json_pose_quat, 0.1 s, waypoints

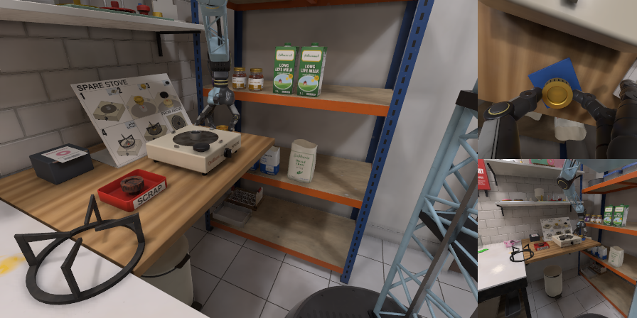R 557 -627 50, -1 0 -100, 99 -13 -1, 51, tips 0 -39 176, 30 116 164, 0 35 178, -30 116 164. Base. Camera 379 395 379, 9 -90 -43, -99 -10 1
{"arm": {"position": [0.557, -0.627, 0.050], "rotation": [0.002, -0.751, -0.660, 0.002], "gripper": 0.051, "thumb": [0.000, -0.039, 0.176], "index": [0.030, 0.116, 0.164], "middle": [0.000, 0.035, 0.178], "ring": [-0.030, 0.116, 0.164]}, "base": [0.000, 0.000, 0.000]}

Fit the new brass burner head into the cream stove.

{"arm": {"position": [0.560, -0.620, 0.087], "rotation": [0.002, -0.751, -0.661, 0.002], "gripper": 0.036, "thumb": [0.000, -0.015, 0.169], "index": [0.030, 0.105, 0.171], "middle": [0.000, 0.000, 0.166], "ring": [-0.030, 0.105, 0.171]}, "base": [0.001, 0.000, 0.000]}
